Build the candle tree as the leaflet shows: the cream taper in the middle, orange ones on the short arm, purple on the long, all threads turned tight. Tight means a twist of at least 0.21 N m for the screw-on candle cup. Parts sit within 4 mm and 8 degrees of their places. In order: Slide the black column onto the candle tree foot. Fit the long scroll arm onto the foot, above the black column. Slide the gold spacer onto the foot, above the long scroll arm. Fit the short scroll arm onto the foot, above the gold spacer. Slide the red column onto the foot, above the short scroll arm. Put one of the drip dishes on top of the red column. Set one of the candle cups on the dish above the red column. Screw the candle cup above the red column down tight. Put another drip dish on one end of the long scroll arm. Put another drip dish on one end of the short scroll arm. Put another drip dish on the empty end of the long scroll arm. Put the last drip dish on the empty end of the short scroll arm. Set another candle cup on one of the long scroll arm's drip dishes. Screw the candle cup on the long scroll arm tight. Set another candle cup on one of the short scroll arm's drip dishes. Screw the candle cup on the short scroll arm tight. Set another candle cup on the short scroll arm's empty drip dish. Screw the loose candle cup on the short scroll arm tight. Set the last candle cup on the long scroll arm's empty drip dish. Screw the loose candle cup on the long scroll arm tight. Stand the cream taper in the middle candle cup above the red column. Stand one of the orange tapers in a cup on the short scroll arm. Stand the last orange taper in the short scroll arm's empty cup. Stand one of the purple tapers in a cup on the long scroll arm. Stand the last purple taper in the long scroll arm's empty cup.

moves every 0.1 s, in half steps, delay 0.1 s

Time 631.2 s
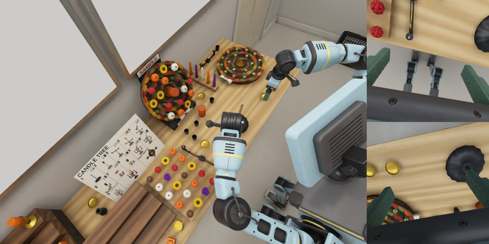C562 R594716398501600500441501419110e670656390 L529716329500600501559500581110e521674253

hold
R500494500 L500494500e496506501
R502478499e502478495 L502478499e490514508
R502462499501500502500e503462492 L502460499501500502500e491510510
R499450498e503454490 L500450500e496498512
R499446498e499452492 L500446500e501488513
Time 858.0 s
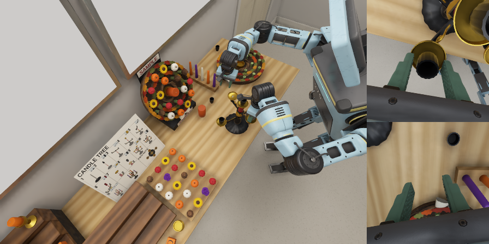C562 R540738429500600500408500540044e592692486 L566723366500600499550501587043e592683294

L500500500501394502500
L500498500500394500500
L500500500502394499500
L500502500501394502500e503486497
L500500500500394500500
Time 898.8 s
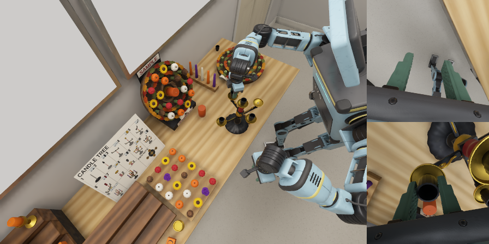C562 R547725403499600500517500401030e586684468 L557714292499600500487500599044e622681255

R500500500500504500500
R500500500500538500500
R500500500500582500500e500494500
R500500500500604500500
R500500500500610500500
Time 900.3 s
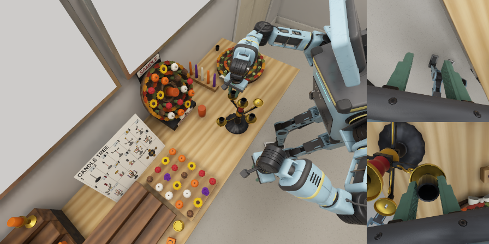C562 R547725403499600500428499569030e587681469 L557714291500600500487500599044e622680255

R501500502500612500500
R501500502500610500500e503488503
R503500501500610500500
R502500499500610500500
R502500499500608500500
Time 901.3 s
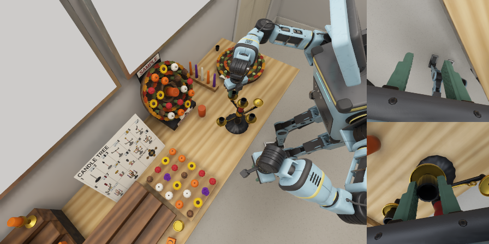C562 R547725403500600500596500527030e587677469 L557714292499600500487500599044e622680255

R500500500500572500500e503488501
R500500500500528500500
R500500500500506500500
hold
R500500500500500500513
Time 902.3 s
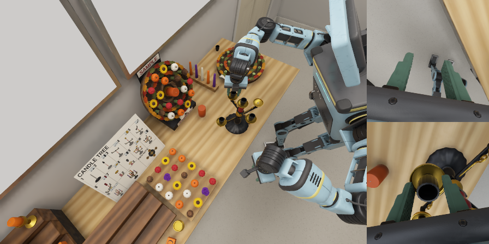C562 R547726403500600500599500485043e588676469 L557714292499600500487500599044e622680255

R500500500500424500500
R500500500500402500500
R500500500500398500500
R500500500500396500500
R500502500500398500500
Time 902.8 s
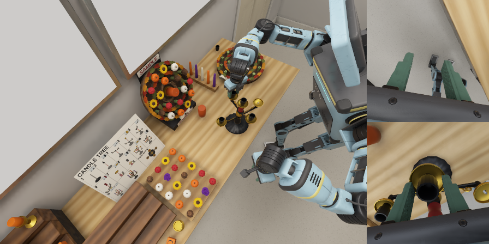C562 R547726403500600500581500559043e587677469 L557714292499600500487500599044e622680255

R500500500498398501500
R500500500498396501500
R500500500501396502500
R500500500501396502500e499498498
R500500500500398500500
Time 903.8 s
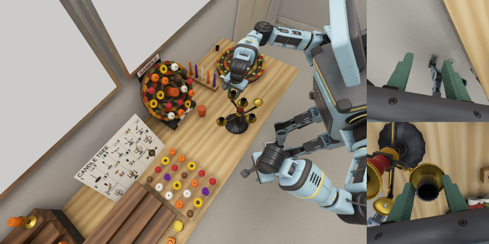C562 R547726403500600500410500543043e587681469 L557714292499600500487500599044e622680255

R500500500500398500500
R500500500500398500500
R500500500500396500500
R500500500500396500500e500498500
R500500500500398500500
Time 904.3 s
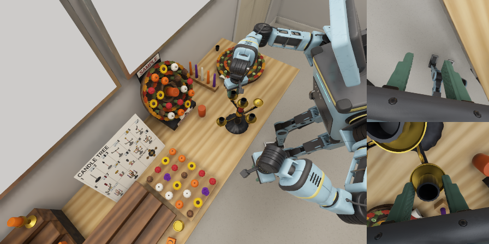C562 R547726403500600500410500457043e587683469 L557714292499600500487500599044e622680255

R500498500500398500500
R500500500500396500500
R500500500500398500500
R500500500500398500500
R500500500500396500500
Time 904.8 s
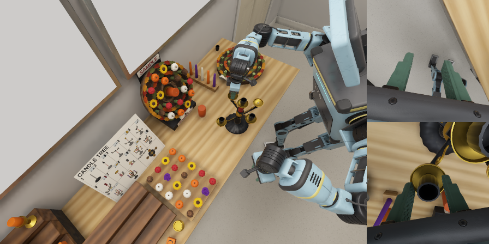C562 R547725403500600500495500400043e586684468 L557714292499600500487500599044e622681255

R500502500500396500500
R500500500500400500500
R500500500500432500500e500498500
R500500500500474500500
R500500500500496500500
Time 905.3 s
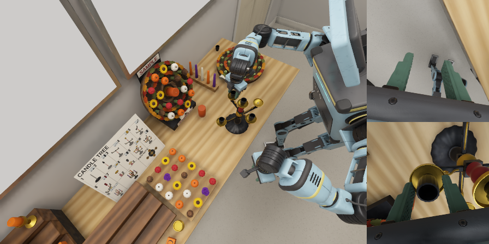C562 R547726403500600500560500420043e586684468 L557714292499600500487500599044e622681255

R500500500500500500460
R500500500500500500460
R500500500500500500460
R500500500500500500490
R500500500500504500490
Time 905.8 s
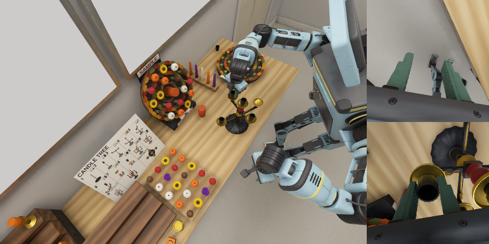C562 R547726403500600500561500421030e586684468 L557714292499600500487500599044e622681255

R500500500500538500490
R500500500500582500500
R500500500500604500500
R500500500500608500500
R500500500500610500500
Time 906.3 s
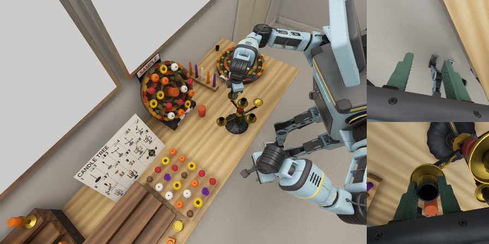C562 R547726403500600500504500400030e586684468 L557714292499600500487500599044e622681255

R500500500500612500500e500492500
R500500500500612500500
R500500500500610500500
R501500502500610500500
R501500502500608500500
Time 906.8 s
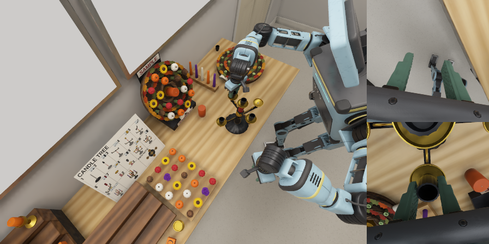C562 R547726403499600500415500448030e586683469 L557714291499600500487500599044e622681255

R501500502500610500500
R501500502500610500500e503488503
R501500502500610500500
R501500502500610500500
R501500502500610500500
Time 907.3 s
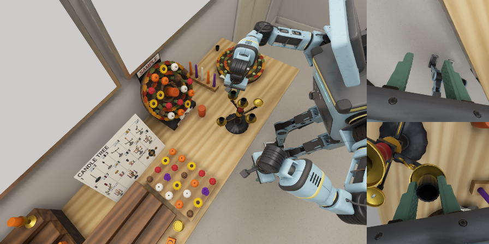C562 R547726403499600500412499547030e587681469 L557714291500600500487500599044e622680255

R501500502500610500500
R501500502500610500500
R501500502500610500500
R501500502500610500500
R500500500500610500500
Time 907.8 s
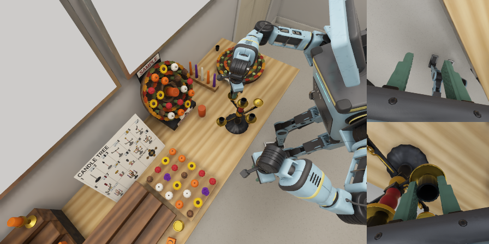C562 R547726403499600500497500600030e587680469 L557714291499600500487500599044e622681255

R502500499500610500500
R502500499500610500500e503488501
R500500500500612500500
R498500501500610500490
R500500500500574500490
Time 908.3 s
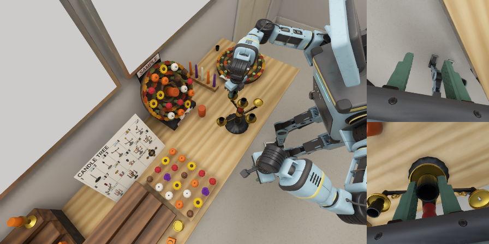C562 R547726403500600500589500545030e587678469 L557714292499600500487500599044e622681255

R500500500500530500490
hold
hold
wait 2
R500500500500516500500
R500500500500528500500
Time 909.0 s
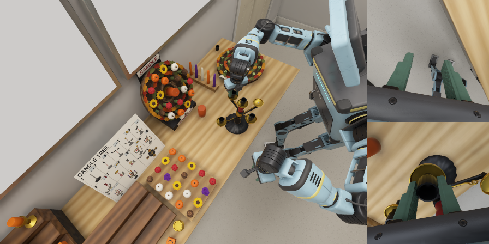C562 R547726403500600500594500534030e587677469 L557714292499600500487500599044e622681255

R500500500500532500500
R500500500500532500500
R500500500500526500500
R500500500500516500500
R500500500500512500500
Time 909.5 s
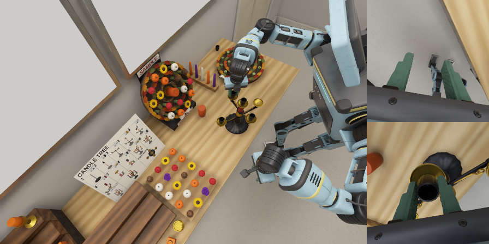C562 R547726403500600500600500508030e587677469 L557714292499600500487500599044e622681255

R500500500500510500500
R500500500500510500500
R500500500500512500500
R500500500500522500500
R500500500500528500500
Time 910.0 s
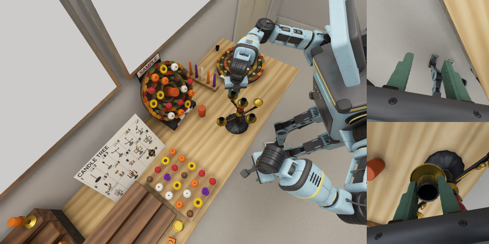C562 R547726403500600500600500498030e587677469 L557714292499600500487500599044e622681255

R500500500500490500500
hold
hold
hold
hold
R500500500500498500516
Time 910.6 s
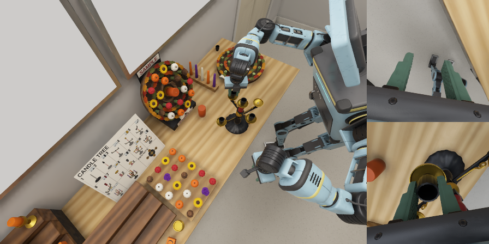C562 R547726403500600500600500497029e587677469 L557714292499600500487500599044e622681255

hold
hold
R500500500500500500500
R500490500
R500474500
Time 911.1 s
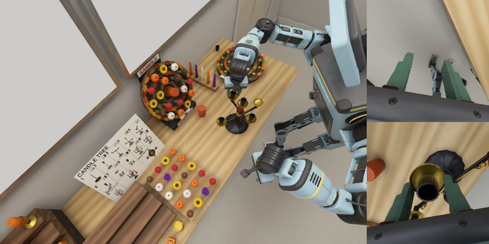C562 R547726403500600500600500498045e587677469 L557714292499600500487500599044e622681255

R500466511
R500474528502498499500
R498490556504496500500
R496510589506494500500
R495522614508492499500
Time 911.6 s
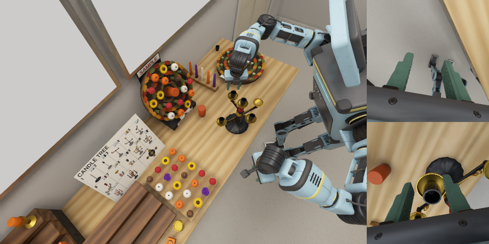C562 R547720412499600503600501500045e589674473 L557714291499600500487500599044e622681255

R494526623511490500500
R495524624511490500500
R494524623511490500500
R495526624509492501500e543508567
R494526623509492501500
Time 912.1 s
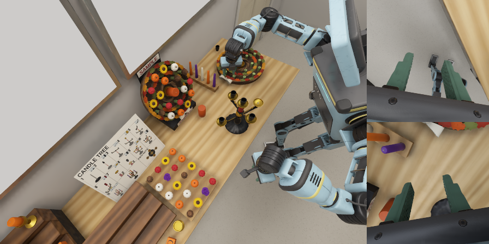C562 R545727446499599512600500509045e598678493 L557714291499600500487500599044e622681255

R492524623511490500500
R494524623511490502500
R495524624510492503500
R494524623510492503500
R492526623510490503500e536508533
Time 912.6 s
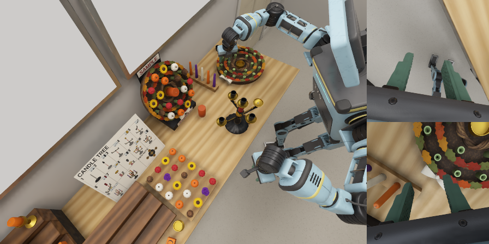C562 R543734480496598520598500518045e610682508 L557714292499600500487500599044e622681255

R492530623510490503500
R493534621510492503500
R495542620511492502500
R492542617510490503500
R493548614510490503500
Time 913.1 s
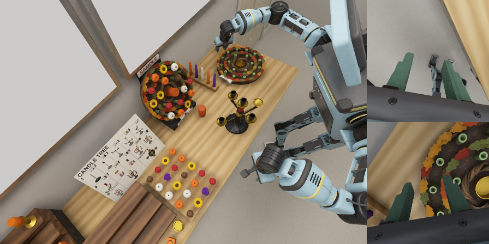C562 R541743514492595529596500527045e620686517 L557714292499600500487500599044e622680255

R494552612510492505500
R492556611510492505500
R493556604510490505500e501516502
R494550588508492503500
R494538567506494504500
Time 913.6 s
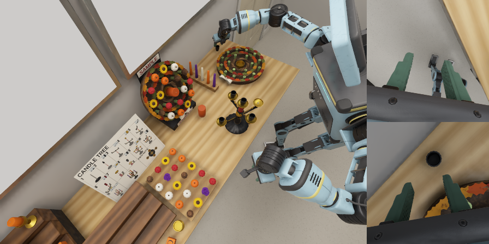C562 R540758544487592536594499535045e623692519 L557714292500600500487500599044e622680255

R493526543
R496514523503498501500
hold
R499500498501500502500
R499500498
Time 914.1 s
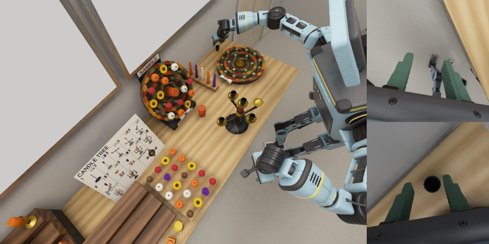C562 R539763552485591538593500538045e621695517 L557714292499600500487500599044e622681255

hold
R501508502
R505520507
R505532509
R502544506
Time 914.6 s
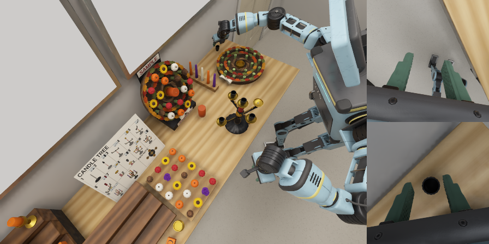C562 R539766553485591538593500537045e621696518 L557714291499600500487500599044e622681255

R500544500
R500534500500502500500
R500520500
R500508500500500500500
hold
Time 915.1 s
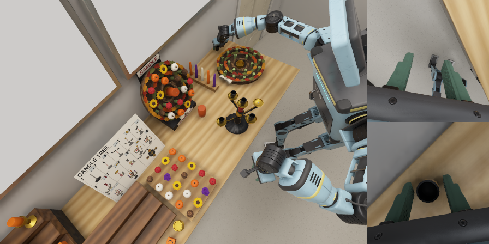C562 R539775554485591538593500537045e619700516 L557714292499600500487500599044e622681255

hold
R500500500500500500460
R500500500500500500460
R500500500500500500463
hold
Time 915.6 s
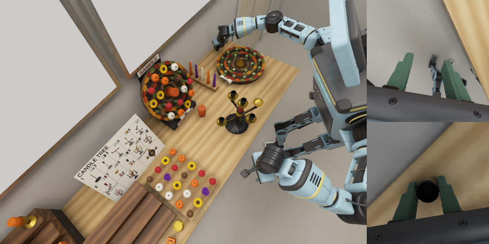C562 R539775554485591538593500537030e619700516 L557714292499600500487500599044e622681255

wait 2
R501482497
R503460492500498500500
R509442473500494500500
R516430447500488500500
R521420427500484500500
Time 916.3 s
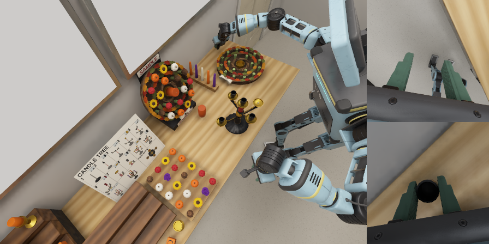C562 R541765549483591538592500540030e626695521 L557714292499600500487500599044e622681255

R523416416497480499500
R525418411499476498500
R526422406499472498500e534476515
R525430400499464498500e530480512
R527442393499454498500e528488511
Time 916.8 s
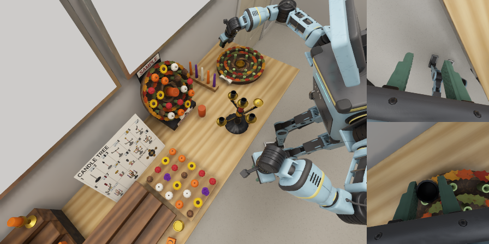C562 R547743525475591533580500560030e637688526 L557714292499600500487500599044e622681255

R530454385500444500500e527494509
R530466379498436501500e523496508
R531478374497428499500
R532488374499422498500
R534496371500420500500
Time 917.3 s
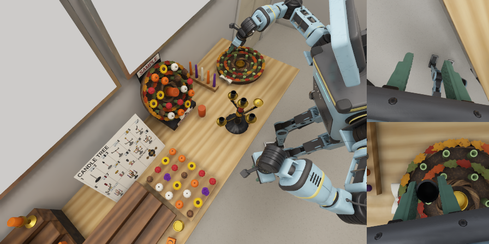C562 R555733496462591517540500591030e642687527 L557714292500600500487500599044e622681255

R535500368499418498500
R537500370499416498500
R537500370497414499500e473490491
R537502370497416499500e461484487
R540502371498416501500e448484477
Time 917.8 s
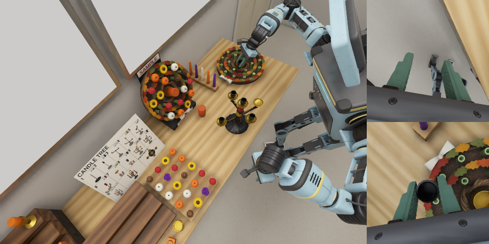C562 R566732461462591486465500594030e638687526 L557714292499600500487500599044e622680255

R542502370500416500500
R542498370499414498500
R543500374497416499500
R543500378497418499500e417488442
R541500390497426499500e421486434
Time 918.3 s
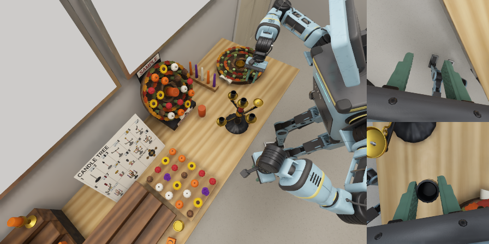C562 R577733427484592463408500540030e620683517 L557714292499600500487500599044e622681255

R533498408498438501500
R524500435500456500500
R515500462500474500500
R507500484498488501500
hold
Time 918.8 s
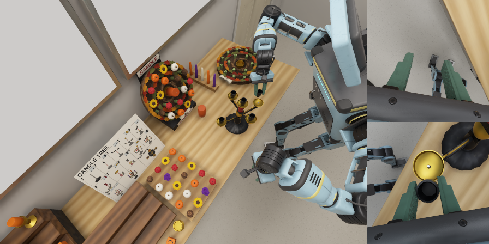C562 R586733405504592460401500490030e604682502 L557714291500600500487500599044e622680255

R500500500
hold
R499500498
R499502492
R499506481
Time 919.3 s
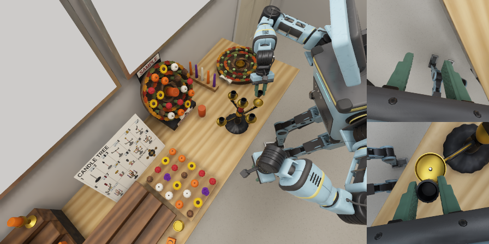C562 R586733404504591459401500489030e603682501 L557714292499600500487500599044e622680255

R497510471502500499500
R495514465
R498512473
R499508486
R500504494
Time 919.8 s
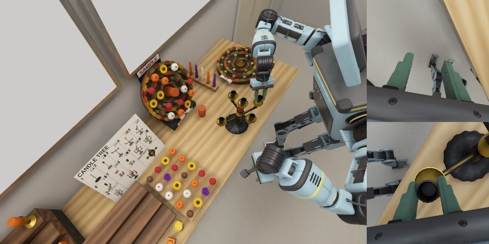C562 R585735397505592460401500488030e599683495 L557714291499600500487500599044e622680255

hold
hold
hold
R501502502
R499504503
R501506502
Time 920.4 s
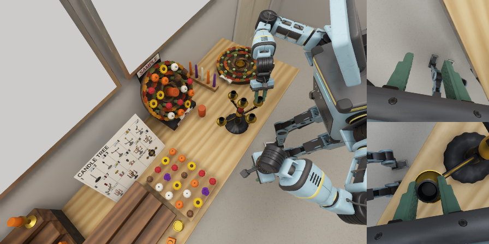C562 R585736396505592460401500488030e598683494 L557714292499600500487500599044e622680255

R500506500
R500508500
R500508500
R500508500
R500506500
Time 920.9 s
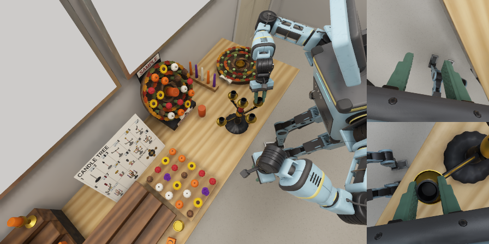C562 R585738396505591460401500488030e598684494 L557714291499600500487500599044e622680255

R500504500
R500500500
hold
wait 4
R500500500500500500516
hold
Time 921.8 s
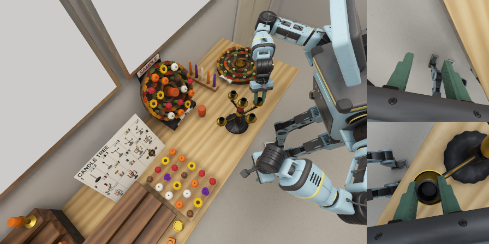C562 R585739396505592460401500488031e598684494 L557714292499600500487500599044e622680255

hold
hold
R500498500506500500500
R499494503518500502500
R499494503531500503500
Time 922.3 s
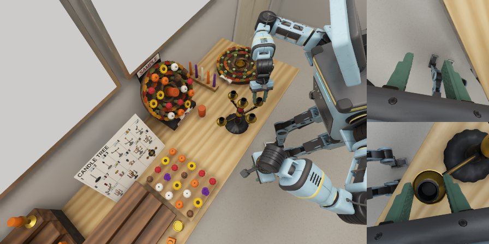C562 R585738397505593463401501488046e597684493 L557714292499600500487500599044e622680255

R500496504547500505500
R500500506547500505500
R500502504536500503500
R500504504520500503500
hold
